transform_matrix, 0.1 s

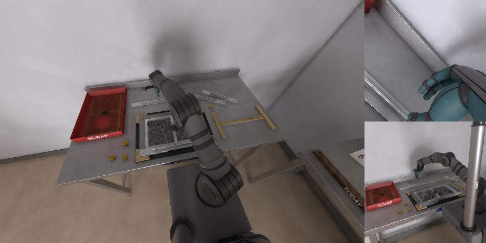R 662 176 75, 0 1 -100, 100 0 0, 31, tips 13 17 104, 20 61 105, 5 61 106. Base. Head -12 54. Camera 11 143 629, 57 -12 -81, -20 -98 0
matrix: 0.004 1.000 0.001 0.662 1.000 -0.004 0.006 0.176 0.006 0.001 -1.000 0.075; gripper: 0.031; thumb: 0.013 0.017 0.104; index: 0.020 0.061 0.105; middle: 0.005 0.061 0.106
base: 0.000 0.000 0.000
head: -0.202 0.950

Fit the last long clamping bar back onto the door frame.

matrix: 0.003 1.000 0.001 0.662 1.000 -0.003 0.004 0.178 0.004 0.001 -1.000 0.074; thumb: 0.013 0.018 0.104; index: 0.021 0.061 0.105
head: -0.203 0.949
